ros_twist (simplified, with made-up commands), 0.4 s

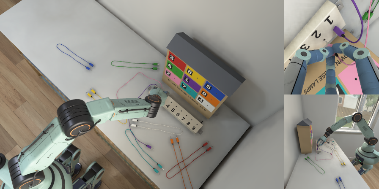R 624 -226 70, 63 13 -77, 75 17 64, 1, tips 0 -4 143, 10 3 145, -11 3 146. Base. Camera 143 -432 1284, 31 21 -92, 58 -81 1

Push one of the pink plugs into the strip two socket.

twist: {linear: {x: 0.003, y: -0.002, z: -0.027}, angular: {x: -0.01, y: 0.02, z: 0.00}}
gripper: {position: 0.004}
thumb: {thumb_x: 0.000, thumb_y: 0.000, thumb_z: 0.000}
index: {index_x: 0.000, index_y: 0.000, index_z: 0.000}
middle: {middle_x: 0.000, middle_y: 0.000, middle_z: 0.000}
cmd_vel: {linear: {x: 0.000, y: 0.000}, angular: {z: 0.000}}
